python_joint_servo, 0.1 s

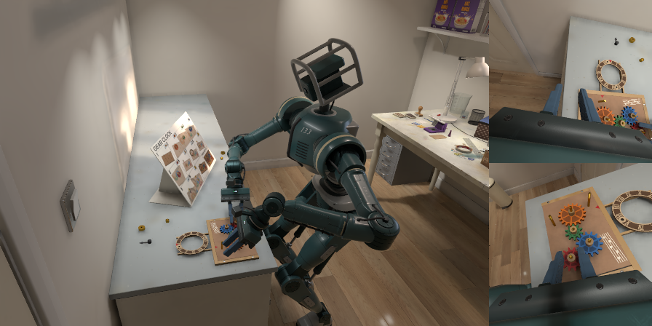R joints 58 11 -73 96 -116 57 -8, 413 160 34, 8 69 -72, 99 -10 2, 27. L joints 15 79 -12 118 -116 60 28, 488 384 115, 65 -8 -75, -11 -99 0, 32. Torso joints 319. Base. Camera 619 1128 836, -20 -85 -49, -97 22 2
right.servo_j([1.004, 0.190, -1.279, 1.676, -2.030, 1.002, -0.146])
right.gripper.move(0.027)
left.servo_j([0.258, 1.381, -0.218, 2.061, -2.020, 1.043, 0.481])
left.gripper.move(0.032)
torso.move(0.319)
base.move(0.000, 0.000, 0.000)

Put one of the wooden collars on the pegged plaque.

right.servo_j([1.018, 0.205, -1.265, 1.703, -2.014, 1.021, -0.136])
right.gripper.move(0.032)
left.servo_j([0.295, 1.326, -0.254, 2.135, -2.051, 1.085, 0.477])
